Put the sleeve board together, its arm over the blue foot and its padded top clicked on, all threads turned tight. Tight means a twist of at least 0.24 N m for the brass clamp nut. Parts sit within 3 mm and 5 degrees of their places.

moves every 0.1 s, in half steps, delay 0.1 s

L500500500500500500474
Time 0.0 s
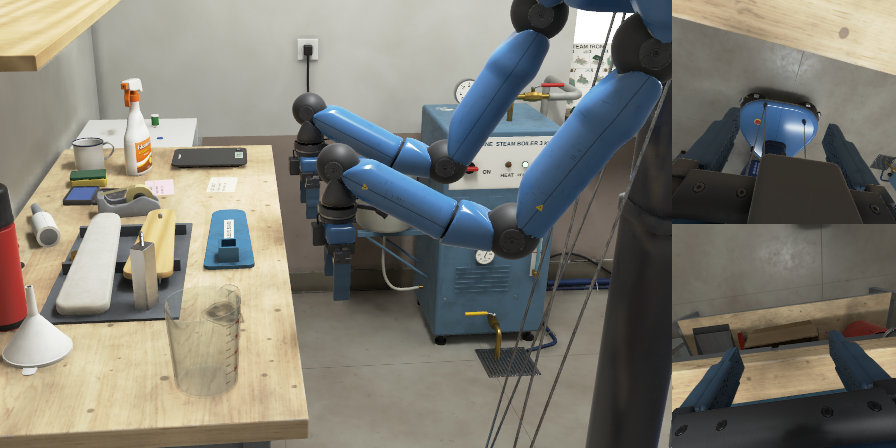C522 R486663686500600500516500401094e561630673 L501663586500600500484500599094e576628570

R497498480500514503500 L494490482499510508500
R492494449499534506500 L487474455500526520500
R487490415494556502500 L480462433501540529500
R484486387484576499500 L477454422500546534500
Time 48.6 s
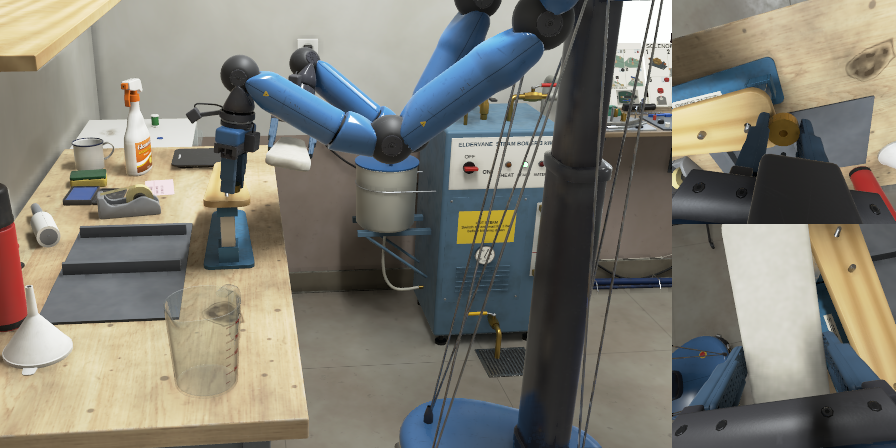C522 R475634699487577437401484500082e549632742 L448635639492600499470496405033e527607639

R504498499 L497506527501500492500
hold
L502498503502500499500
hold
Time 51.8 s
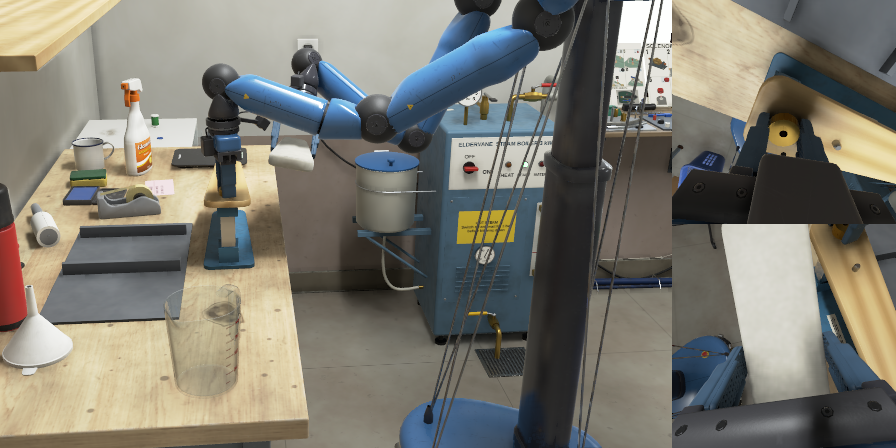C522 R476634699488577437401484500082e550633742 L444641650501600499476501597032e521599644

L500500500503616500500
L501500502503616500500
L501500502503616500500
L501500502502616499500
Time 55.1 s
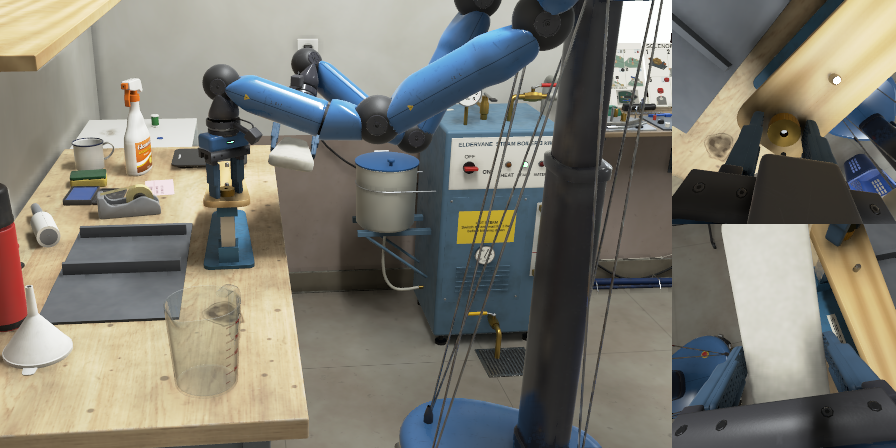C522 R476634699488577437401484500082e550633742 L443642650500600500570500572044e522599644

L502498499500382500500
L500500500500382500500
L500500500500384500500
L503498500500382500500
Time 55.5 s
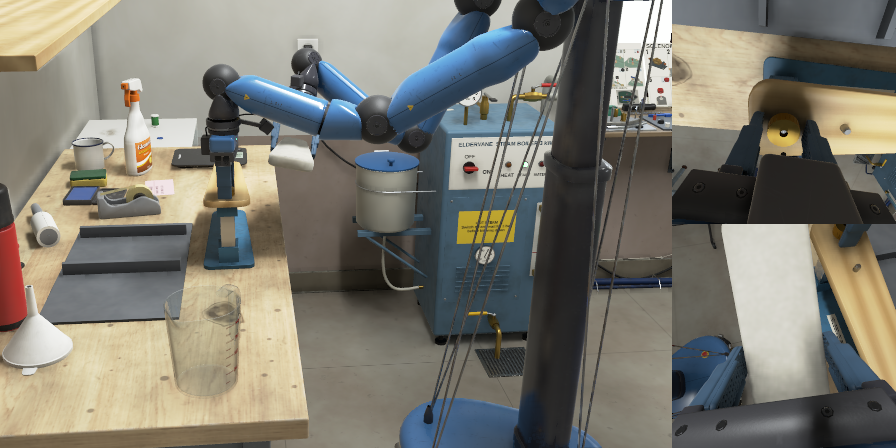C522 R476634699488577437401484500082e550633742 L443642650500600500487500599044e522599644

L503498500500382500500
L500500500500384500500
L500500500500384500500
L502498499500384500500
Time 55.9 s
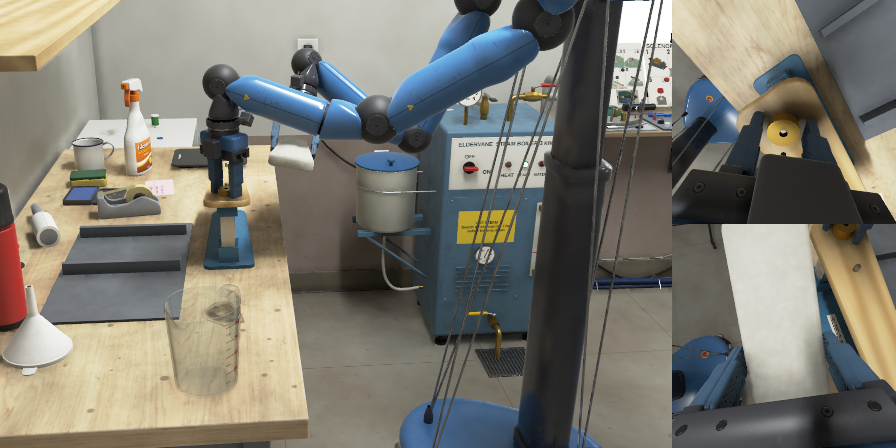C522 R476634699488577437401484500082e550633742 L444642650500600500409500541044e521599644

L503498500498382501500
L501500502498382501500
L501500502500384500500
L500498500501384502500
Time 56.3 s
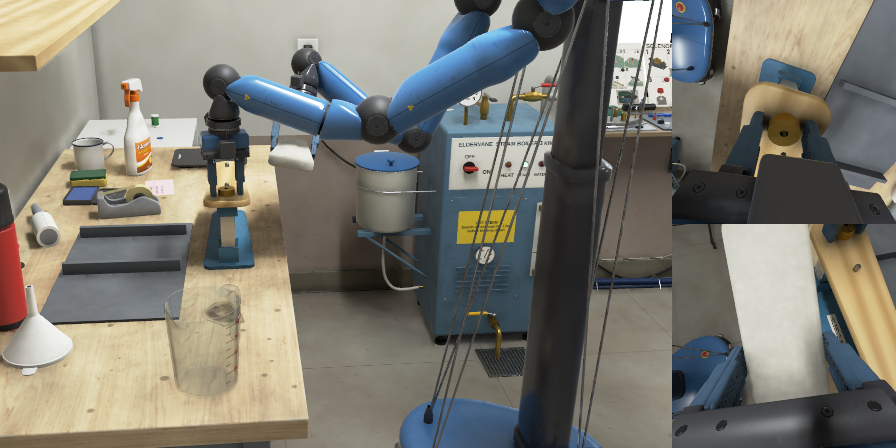C522 R476634699488577437401484500082e550633742 L444642650500600500411500454044e522599644

L500498500500384500500
L502500499500390500474
L500498500500422500500
L500500500500458500500
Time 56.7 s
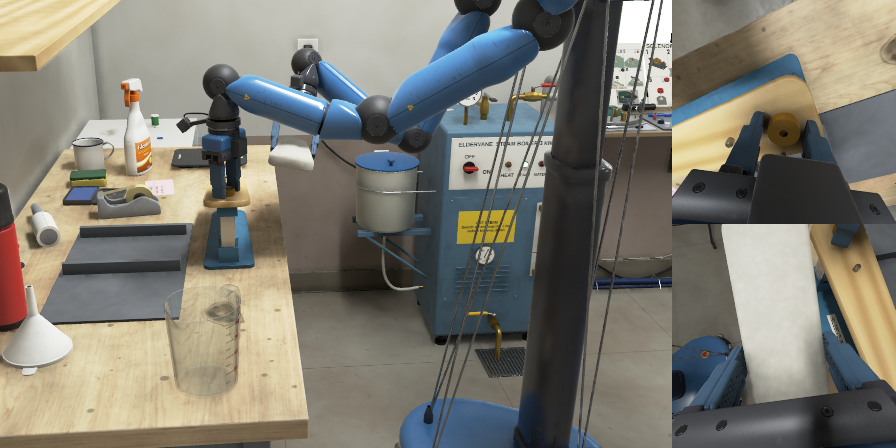C522 R476634699488577437401484500082e550633742 L444642650500600500463500407044e522599644

L500498500498484501500
hold
L503500500500500500500
hold
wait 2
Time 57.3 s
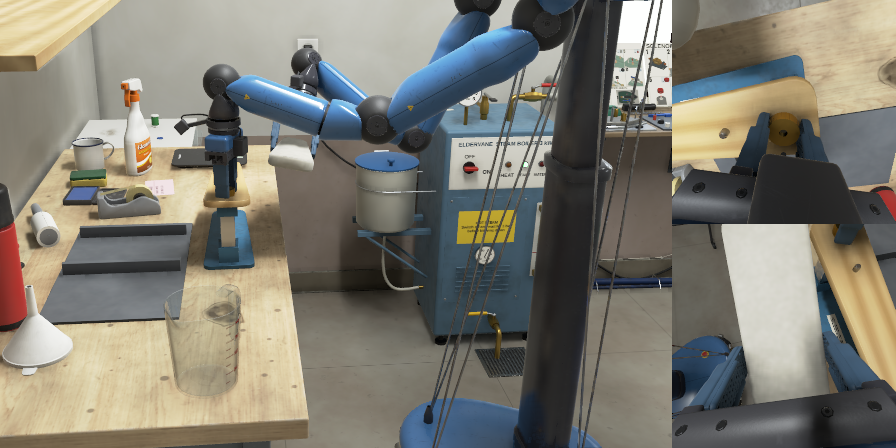C522 R476634699488577437401484500082e550633742 L443642650500600499475499403032e522599644

L503500500500550500500
L503500500502600499500
L500500500502616499500
L500500500500616500500
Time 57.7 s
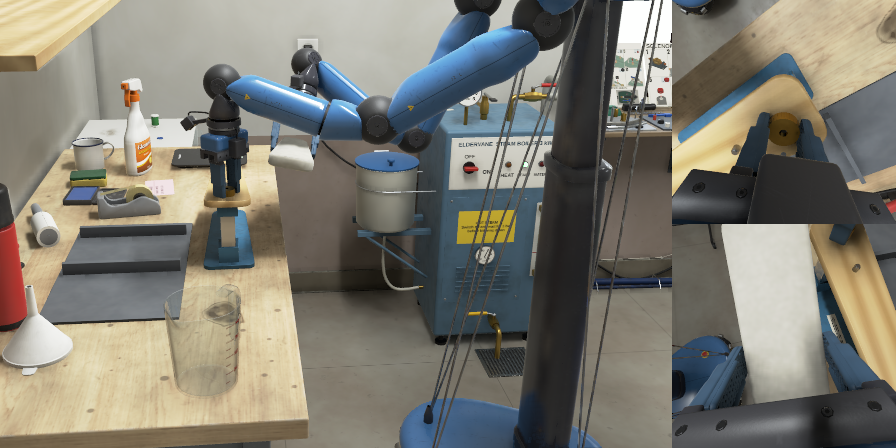C522 R476634699488577437401484500082e550633742 L444642650500600500432500426032e522599644

L500498500500616500500
L500498500500618500500
L500498500501618502500
L500498500501616502500
